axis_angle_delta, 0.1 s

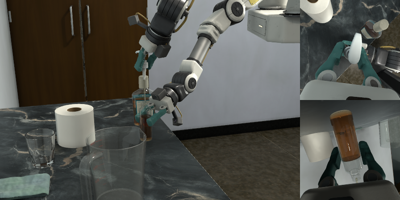R 520 304 66, 59 70 -40, -77 64 0, 33. L 521 301 226, 42 -34 -84, -64 -77 -1, 21. Camera 419 1305 417, 8 -96 -28, -100 -8 -2

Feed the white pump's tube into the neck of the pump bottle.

right position: 0.0 0.0 0.0; gripper: 2.4
left position: 0.0 0.1 -2.0; rotation: -0.71 -0.70 0.00 0.5; gripper: 0.0
